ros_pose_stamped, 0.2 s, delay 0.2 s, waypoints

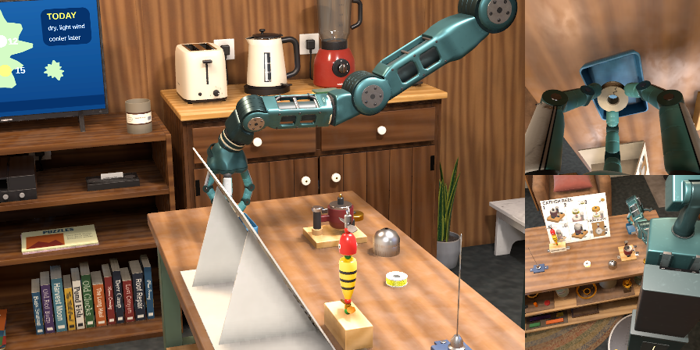R 670 161 60, 0 0 -100, -91 41 0, 36, tips 0 -25 153, 23 13 152, -23 13 152. Base. Camera 418 1998 697, 9 -95 -29, -100 -9 -3
pose: {position: {x: 0.6704, y: 0.1609, z: 0.0605}, orientation: {x: 0.545, y: -0.839, z: 0.001, w: 0.000}}
gripper: {position: 0.0357}
thumb: {thumb_x: 0.0000, thumb_y: -0.0254, thumb_z: 0.1528}
index: {index_x: 0.0231, index_y: 0.0133, index_z: 0.1519}
middle: {middle_x: -0.0228, middle_y: 0.0132, middle_z: 0.1518}
base: {forward: 0.0000, left: 0.0000, turn_left: 0.000}

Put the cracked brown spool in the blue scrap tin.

pose: {position: {x: 0.6645, y: 0.1605, z: 0.0564}, orientation: {x: 0.678, y: -0.735, z: 0.001, w: 0.001}}
gripper: {position: 0.0217}
thumb: {thumb_x: 0.0000, thumb_y: -0.0160, thumb_z: 0.1489}
index: {index_x: 0.0141, index_y: 0.0063, index_z: 0.1478}
middle: {middle_x: -0.0128, middle_y: 0.0057, middle_z: 0.1475}
base: {forward: -0.0003, left: 0.0000, turn_left: 0.001}
